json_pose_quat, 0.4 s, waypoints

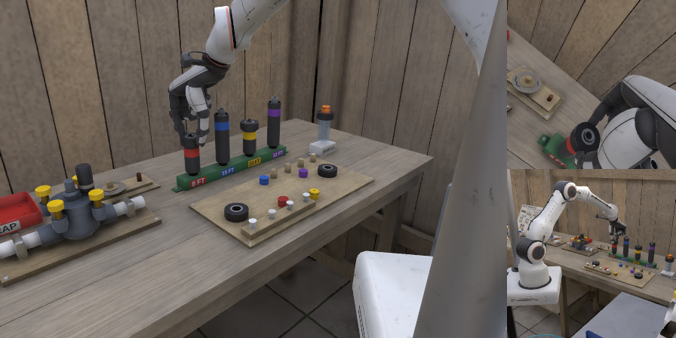R 572 552 919, 0 1 -100, 57 82 1, 30, tips 21 31 177, 22 100 178, 9 64 99, -14 59 89, -31 58 80. Base. Camera -270 280 1218, 90 12 -41, 13 -99 1
{"arm": {"position": [0.572, 0.552, 0.919], "rotation": [0.001, 0.298, 0.955, 0.003], "gripper": 0.030, "thumb": [0.021, 0.031, 0.177], "index": [0.022, 0.100, 0.178], "middle": [0.009, 0.064, 0.099], "ring": [-0.014, 0.059, 0.089], "little": [-0.031, 0.058, 0.080]}, "base": [0.000, 0.000, 0.000]}

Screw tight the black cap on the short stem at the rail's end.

{"arm": {"position": [0.572, 0.553, 0.920], "rotation": [0.001, 0.298, 0.954, 0.002], "gripper": 0.033, "thumb": [0.007, 0.030, 0.177], "index": [0.035, 0.101, 0.178], "little": [-0.030, 0.058, 0.079]}}
